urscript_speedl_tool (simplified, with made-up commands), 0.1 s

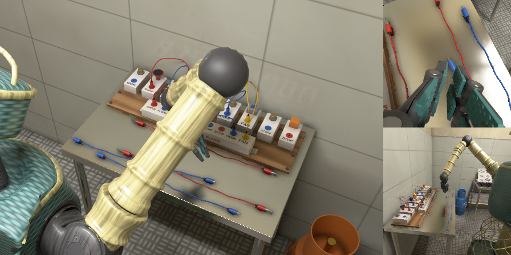R 78 1228 1047, 43 86 -27, -83 27 -48, 12. Base. Camera 2198, 3 72 69, 100 -4 0

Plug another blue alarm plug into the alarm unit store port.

speedl(in_tool([0.062, 0.000, 0.065, 0.37, 0.64, -0.62]), a=5)
rq_move(187)
set_base([0.000, 0.000, 0.00])
